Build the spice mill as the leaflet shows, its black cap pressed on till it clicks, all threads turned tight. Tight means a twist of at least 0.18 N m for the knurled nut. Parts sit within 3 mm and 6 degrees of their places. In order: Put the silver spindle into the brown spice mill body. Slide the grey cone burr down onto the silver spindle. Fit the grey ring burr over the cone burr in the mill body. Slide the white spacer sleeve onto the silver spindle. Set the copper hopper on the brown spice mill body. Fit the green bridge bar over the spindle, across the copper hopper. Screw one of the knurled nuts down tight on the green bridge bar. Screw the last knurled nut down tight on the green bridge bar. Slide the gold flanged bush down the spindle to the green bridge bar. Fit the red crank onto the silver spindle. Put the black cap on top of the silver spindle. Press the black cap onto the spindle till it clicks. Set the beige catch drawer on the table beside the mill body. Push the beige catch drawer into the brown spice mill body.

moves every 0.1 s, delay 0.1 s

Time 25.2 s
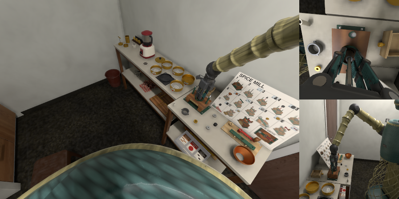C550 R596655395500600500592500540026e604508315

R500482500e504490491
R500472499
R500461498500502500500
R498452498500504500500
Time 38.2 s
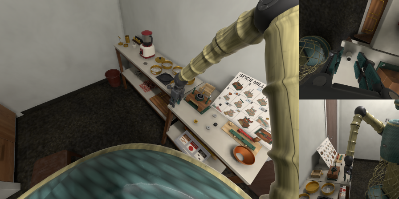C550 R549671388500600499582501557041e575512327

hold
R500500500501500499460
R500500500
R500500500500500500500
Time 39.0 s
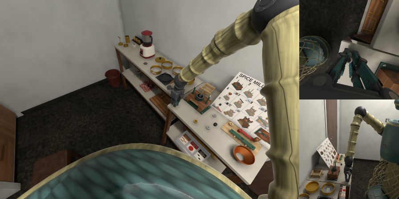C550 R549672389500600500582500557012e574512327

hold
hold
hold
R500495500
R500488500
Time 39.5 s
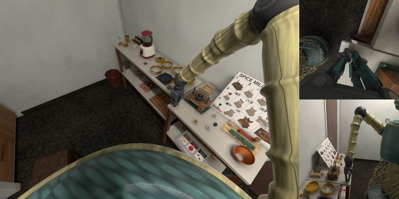C550 R549671388500600500582500557012e574512327

R502477500
R505467500
R512456501
R520451502
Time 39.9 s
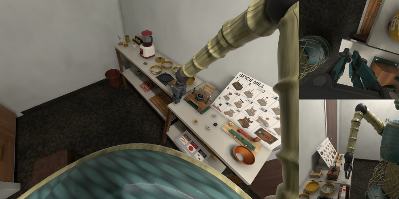C550 R551660389500600500582499557012e575506323

R531452504
R539456505e536481475
R543460506
R546462507
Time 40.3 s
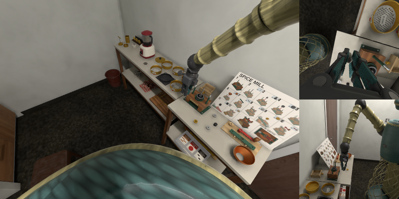C550 R566639391500600500582500557012e587494312

R546463507
R545464506
R541468505
R534474504
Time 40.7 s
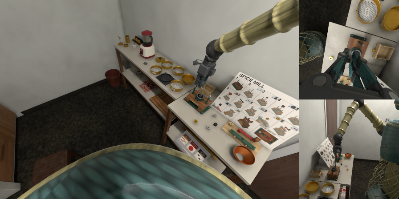C550 R586623394500600500582500557012e601489302

R525484504
R517493503
R509507502
R504518501
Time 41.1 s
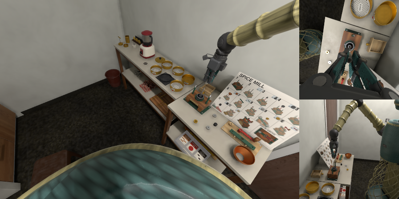C550 R596617395500600500582500557012e607488298

R500519500
R499514500
R499506500
R500502499
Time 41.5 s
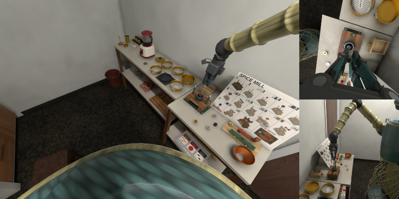C550 R596625395500600500582500557012e608492300

hold
hold
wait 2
R499500500
R499502501
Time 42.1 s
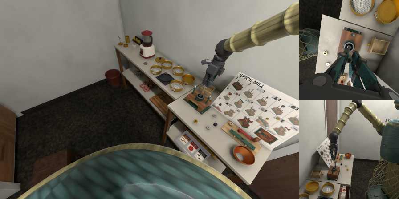C550 R596625395500600500582500557012e608492301

R500503501
R500505500
R500505499
R500505500
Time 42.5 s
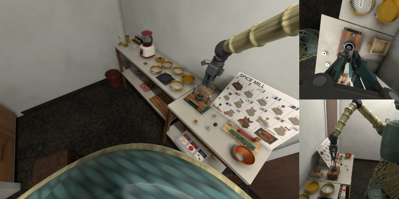C550 R596627395500600500582500557012e608493301

R499505500
R499506500
R500506500
R500504500
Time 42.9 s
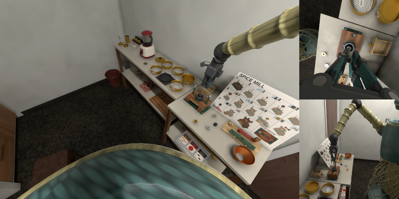C550 R596629395500600500582500557012e608494302

R500503500
hold
hold
hold
R499503500
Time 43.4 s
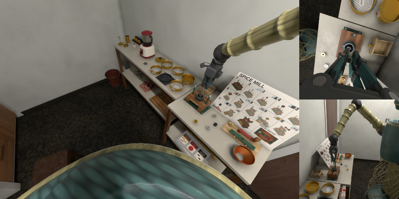C550 R596630395500600500582500557012e608495303

R499508500
R500516500e504510506
R500523500
R500527500
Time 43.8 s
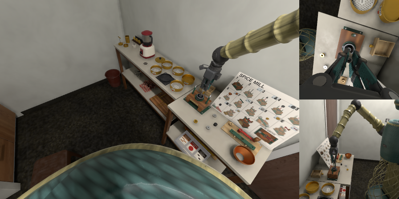C550 R596635395500600500582500557012e608497305

R500525500
R499520499
R499514499
R500509499
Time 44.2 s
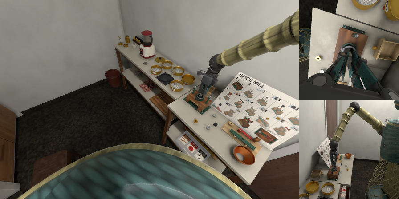C550 R596645395500600500582500557012e608503309

R500506500
hold
hold
hold
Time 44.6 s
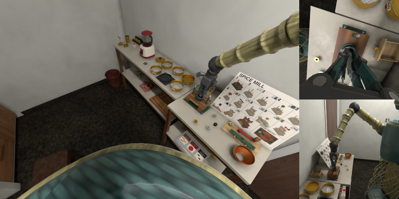C550 R596648395500600500582500557012e608504310

hold
R500500500500500500512
hold
hold
R500500500
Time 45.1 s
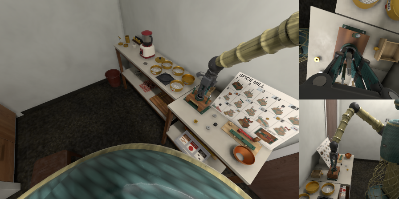C550 R596648395500600500582500557024e608504310

R500499500
R500495500
R500488499
R500480497
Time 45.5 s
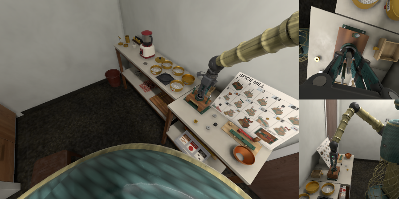C550 R596646395500600500582500557024e608504310

R502475493500500500540
R506480483500500500540
R509491472500499500540
R514501461500499500540
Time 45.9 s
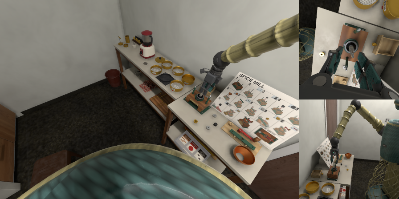C550 R598638390500600500582500558058e609497304

R517506452499500500540
R518508447499500501534e518486473
R519508445e519487472
R520509443e516487473
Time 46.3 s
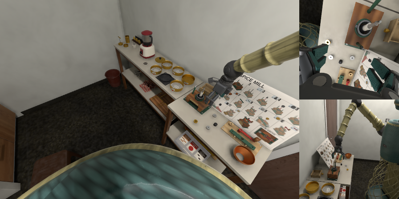C550 R606640368500600500581500558112e615490294

R520509444e512487474
R519509444e511489475
R519509445e511490476
R520509444e510490477
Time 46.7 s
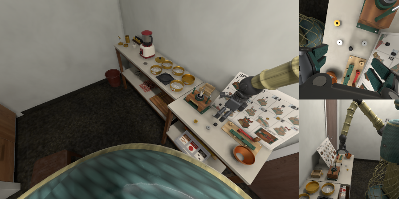C550 R615644344500600500581500558112e621484282

R520509443e510491477
R519508444e509492478
R519509445
R519509447
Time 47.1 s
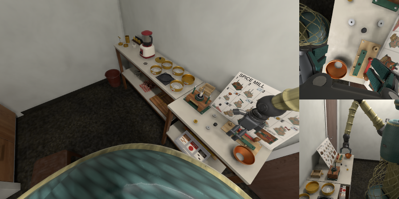C550 R624648319500600500581500558112e626480271

R517508451
R514508459
R510511471
R506519485
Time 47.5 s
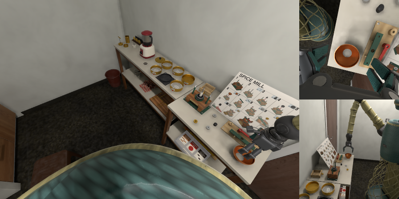C549 R631652299499600500581500558112e629479265

R502525495
R501521499
R500513500
R499506500
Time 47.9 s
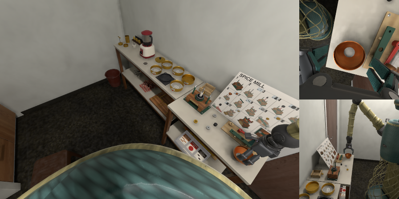C550 R633662296500600499581501558112e629485273

hold
hold
hold
hold
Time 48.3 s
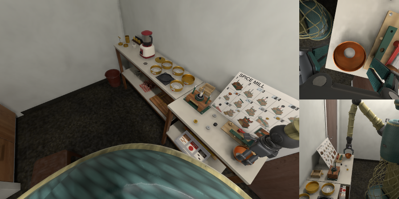C550 R632663296500600500581500558112e628486276

R501503499
R502507500
R503513500
R503517500
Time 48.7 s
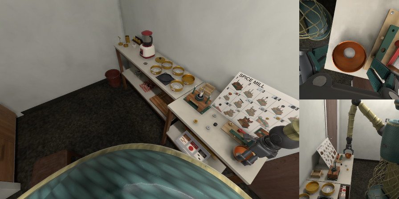C550 R633665296500600500581500558112e629487278

R501516499
R500510500501500500500
R499504500
hold
